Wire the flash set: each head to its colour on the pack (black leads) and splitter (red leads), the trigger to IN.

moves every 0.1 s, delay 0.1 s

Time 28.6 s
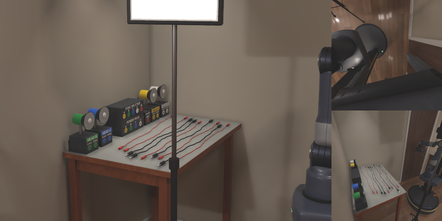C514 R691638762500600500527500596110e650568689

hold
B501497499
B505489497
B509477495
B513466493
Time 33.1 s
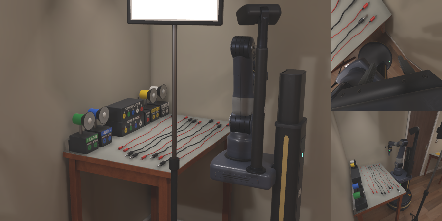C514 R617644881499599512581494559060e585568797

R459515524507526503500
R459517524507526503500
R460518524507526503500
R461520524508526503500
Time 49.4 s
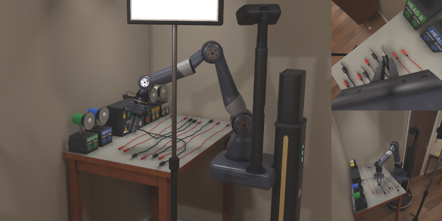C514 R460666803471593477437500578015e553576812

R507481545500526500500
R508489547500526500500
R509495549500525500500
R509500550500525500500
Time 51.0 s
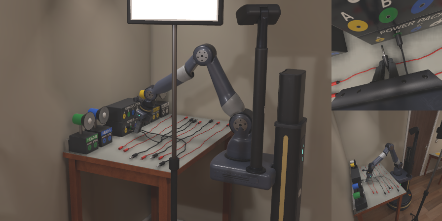C514 R462687861466592517545500589015e546581827

hold
R501498500
hold
hold
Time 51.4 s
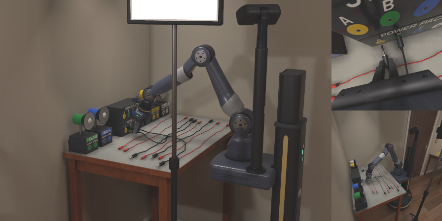C514 R461687862466592517545500589015e545582828

hold
R498500501
R496501501
R497501501
R498500501
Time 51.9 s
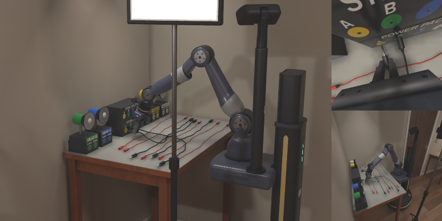C514 R460688862466593517545500589015e544583828

R497499502
R495499504
R492499505
R490500506
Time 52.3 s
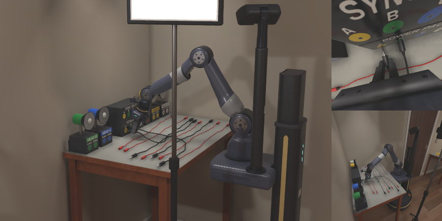C514 R458688863466593517545500589015e542583828

R491500505
R489499506
R486500508
R487500508
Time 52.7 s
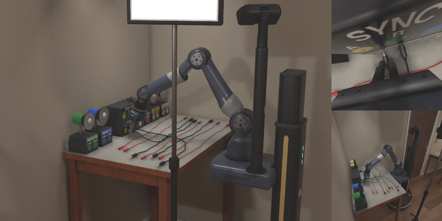C514 R455688865468593517545500589015e540586830

R484500509
R482500510
R487500508
R491500506
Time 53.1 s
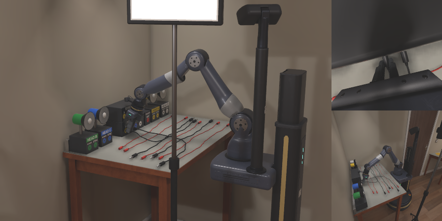C514 R452688866469594516546500589015e537588831

R496500503
R501500501
R502500500
hold
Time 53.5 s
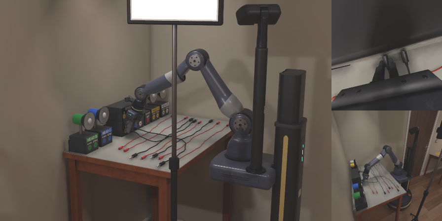C514 R452688866467593516546500589015e538587831

hold
R502500500501500501510
R502500500501500501507
hold
hold
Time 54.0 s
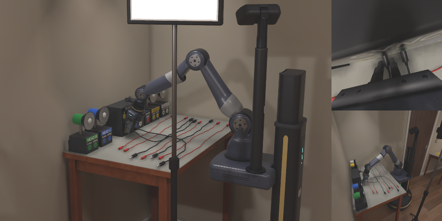C514 R452688866467593517546500589021e538587830

R501494499500500500507
R501486496
R503480488500498500500
R506478479500496500500
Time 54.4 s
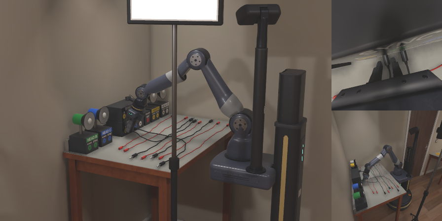C514 R452685865467593517546500589029e539586830

R507480472500491501500
R507484465500484500500
R507489463500479500500
R507493462500475500500
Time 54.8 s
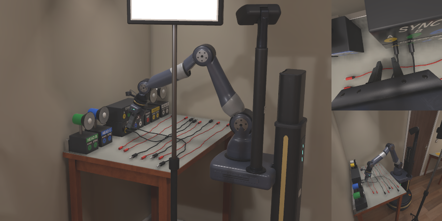C514 R455677853464593512532500595029e546580824

R507495462500473500500
R506496461499473500500
R506497462499473500500
R507499461500473500500
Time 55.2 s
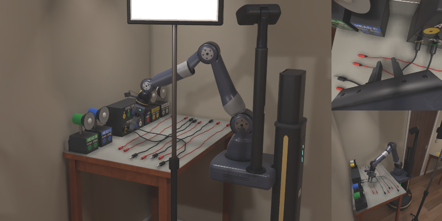C514 R457675836462592497493500600029e551577820

R507500461500474500500
R508500461500473500500
R508500462500473500500
R508501462500473500500
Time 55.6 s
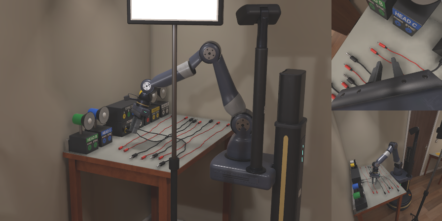C514 R460675819466593483454500589029e552577817

R508503461500473499500
R508505462500474499500
R507507464499476500500
R507510466499481501500
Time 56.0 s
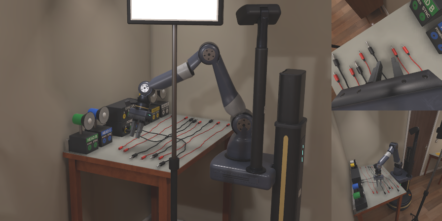C514 R463676801477593471422500563029e549578813

R506514472500487500500
R504516482500494500500
R502512492
R502506497
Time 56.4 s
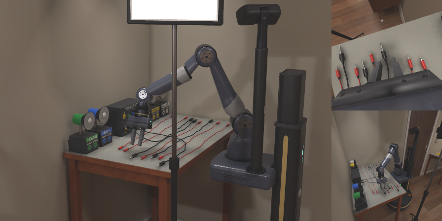C514 R465682789483593467411500546029e545580810

R501501500500500500500
hold
hold
R502505499500501500495
